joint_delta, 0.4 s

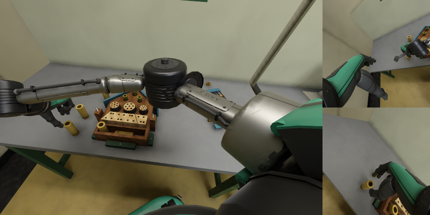R joints 85 -5 -90 72 43 -89 92, 532 133 110, 0 0 -100, 97 -25 0, 43, tips 15 18 124, 24 76 125, 6 76 125, -10 40 66, -22 39 60. L joints 107 85 -62 117 94 -91 24, 409 331 397, 0 0 -100, -99 16 0, 96, tips 15 12 123, 21 -106 124, 4 -106 125, -13 -107 122, -28 -104 102. Torso joints 272. Base. Head -28 43. Camera 114 -39 505, 58 -34 -74, -46 -88 4

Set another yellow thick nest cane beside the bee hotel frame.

R497501498502498502502500t500501500i500500500m500500500r500500500l501500500 B500500500
